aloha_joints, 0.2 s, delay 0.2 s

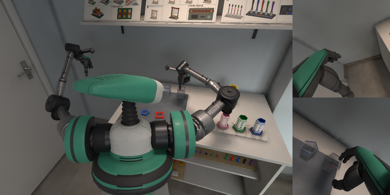R joints 124 59 -97 94 67 -78 61, 650 -320 139, -1 0 -100, 91 -41 -1, 58, tips 15 10 124, 24 83 125, 6 83 125, -10 40 66, -22 39 59. L joints 106 43 -42 73 58 -98 15, 669 327 287, 0 0 -100, -100 0 0, 96, tips 15 12 123, 21 -106 124, 4 -106 125, -13 -107 122, -28 -104 102. Torso joints 114. Base. Camera -359 -80 784, 81 2 -59, -2 -100 -5
[1.843, 0.752, -0.731, 1.272, 1.011, -1.710, 0.270, 1.00, 0.015, 0.012, 0.123, 0.021, -0.106, 0.124, 0.004, -0.106, 0.125, -0.013, -0.107, 0.122, -0.028, -0.104, 0.102, 2.156, 1.026, -1.686, 1.646, 1.166, -1.362, 1.070, 0.60, 0.015, 0.010, 0.124, 0.024, 0.083, 0.125, 0.006, 0.083, 0.125, -0.010, 0.040, 0.066, -0.022, 0.039, 0.059, 0.114, 0.000, 0.000, 0.000]

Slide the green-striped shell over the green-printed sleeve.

[1.841, 0.752, -0.731, 1.272, 1.011, -1.709, 0.270, 1.00, 0.015, 0.012, 0.123, 0.021, -0.106, 0.124, 0.004, -0.106, 0.125, -0.013, -0.107, 0.122, -0.028, -0.104, 0.102, 2.110, 0.833, -1.706, 1.410, 1.155, -1.297, 1.086, 0.61, 0.015, 0.010, 0.124, 0.024, 0.083, 0.125, 0.006, 0.083, 0.125, -0.010, 0.040, 0.066, -0.022, 0.040, 0.059, 0.115, 0.000, 0.000, 0.000]
